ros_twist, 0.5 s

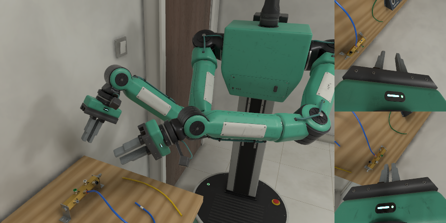R 703 -452 260, 51 -29 -81, 64 -50 58, 9. L 773 -289 284, 54 -76 -37, 44 -11 89, 31. Camera 1265 34 721, -82 -33 -47, -37 93 0

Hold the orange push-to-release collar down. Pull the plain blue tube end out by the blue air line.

right_twist: {linear: {x: 0.014, y: 0.009, z: 0.005}, angular: {x: -0.22, y: 0.04, z: 0.09}}
right_gripper: {position: 0.009}
left_twist: {linear: {x: 0.006, y: -0.016, z: -0.010}, angular: {x: 0.04, y: -0.11, z: 0.08}}
left_gripper: {position: 0.031}
